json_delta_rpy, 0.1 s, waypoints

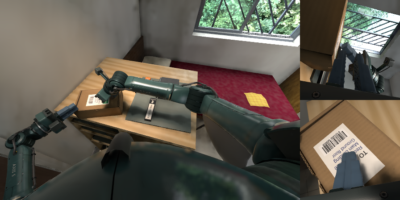R 546 150 98, 40 58 -71, 83 -56 0, 0. L 493 269 101, 63 -78 -1, 1 0 100, 14. Base. Head -12 50. Camera 104 -16 540, 63 -13 -77, -21 -98 0

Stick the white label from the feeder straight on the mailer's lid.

{"right": {"position": {"x": 2.9, "y": 18.9, "z": -11.9}, "grip": 0.04}, "left": {"position": {"x": -0.2, "y": 0.0, "z": 0.2}, "rotation": {"roll": -0.1, "pitch": 0.0, "yaw": 0.0}}, "base": {"forward": 0.0, "left": 0.1, "turn_left": 0.0}, "head": {"pan": 0.2, "tilt": -0.1}}
